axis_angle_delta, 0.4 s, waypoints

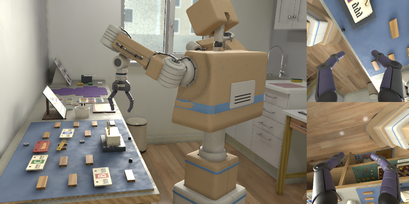R 377 -262 150, 0 0 -100, -71 70 0, 68, tips 0 -43 146, 0 42 147. L 433 201 149, 0 0 -100, 82 57 0, 68, tips 0 43 146, 0 -42 147. Base. Camera -708 1072 518, 70 -68 -22, -69 -73 3

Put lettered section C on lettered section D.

right position: 0.0 0.0 0.0; rotation: -0.98 -0.19 -0.03 0.1; gripper: 6.9; thumb: 0.0 -0.1 0.0; index: 0.0 0.1 0.0
left position: -2.8 14.4 -0.9; rotation: 0.02 0.02 1.00 6.6; gripper: 6.9; index: 0.0 -0.1 0.0
base: 0.0 0.0 0.0
